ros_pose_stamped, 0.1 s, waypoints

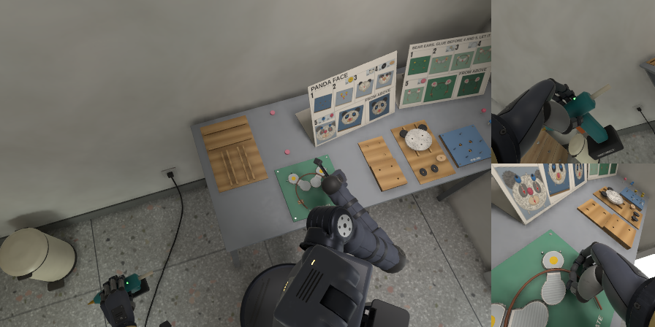R 78 -536 13, 27 -3 -96, -58 -80 -14, 0, tips 18 37 106, 19 51 109, 7 45 63, -11 43 56, -22 41 51. L 578 135 312, 42 -38 -83, -62 55 -56, 35, tips 16 -24 124, 22 -74 126, 5 -75 125, -12 -75 122, -26 -70 109. Base. Camera 197 81 1440, 15 -37 -92, -94 -35 -1
right_pose: {position: {x: 0.0777, y: -0.5361, z: 0.0131}, orientation: {x: -0.940, y: 0.313, z: -0.135, w: 0.031}}
right_gripper: {position: 0.0000}
right_thumb: {thumb_x: 0.0179, thumb_y: 0.0373, thumb_z: 0.1064}
right_index: {index_x: 0.0191, index_y: 0.0512, index_z: 0.1085}
right_middle: {middle_x: 0.0067, middle_y: 0.0446, middle_z: 0.0629}
right_ring: {ring_x: -0.0105, ring_y: 0.0433, ring_z: 0.0557}
right_little: {little_x: -0.0218, little_y: 0.0414, little_z: 0.0511}
left_pose: {position: {x: 0.5784, y: 0.1349, z: 0.3123}, orientation: {x: -0.389, y: 0.873, z: -0.269, w: 0.118}}
left_gripper: {position: 0.0353}
left_thumb: {thumb_x: 0.0159, thumb_y: -0.0244, thumb_z: 0.1243}
left_index: {index_x: 0.0216, index_y: -0.0743, index_z: 0.1259}
left_middle: {middle_x: 0.0048, middle_y: -0.0751, middle_z: 0.1254}
left_ring: {ring_x: -0.0120, ring_y: -0.0751, ring_z: 0.1216}
left_little: {little_x: -0.0264, little_y: -0.0697, little_z: 0.1091}
base: {forward: 0.0000, left: 0.0000, turn_left: 0.000}

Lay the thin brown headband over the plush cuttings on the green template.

right_pose: {position: {x: 0.0775, y: -0.5361, z: 0.0092}, orientation: {x: -0.939, y: 0.314, z: -0.135, w: 0.031}}
right_gripper: {position: 0.0006}
right_thumb: {thumb_x: 0.0179, thumb_y: 0.0402, thumb_z: 0.1054}
right_index: {index_x: 0.0191, index_y: 0.0482, index_z: 0.1065}
right_middle: {middle_x: 0.0067, middle_y: 0.0444, middle_z: 0.0636}
right_ring: {ring_x: -0.0108, ring_y: 0.0437, ring_z: 0.0554}
right_little: {little_x: -0.0210, little_y: 0.0412, little_z: 0.0513}
left_pose: {position: {x: 0.5779, y: 0.1349, z: 0.3135}, orientation: {x: -0.393, y: 0.871, z: -0.268, w: 0.119}}
left_gripper: {position: 0.0207}
left_thumb: {thumb_x: 0.0183, thumb_y: -0.0645, thumb_z: 0.1063}
left_index: {index_x: 0.0201, index_y: -0.0495, index_z: 0.1194}
left_middle: {middle_x: 0.0044, middle_y: -0.0651, middle_z: 0.1229}
left_ring: {ring_x: -0.0123, ring_y: -0.0693, ring_z: 0.1205}
left_little: {little_x: -0.0262, little_y: -0.0683, little_z: 0.1090}
base: {forward: 0.0003, left: -0.0001, turn_left: 0.000}
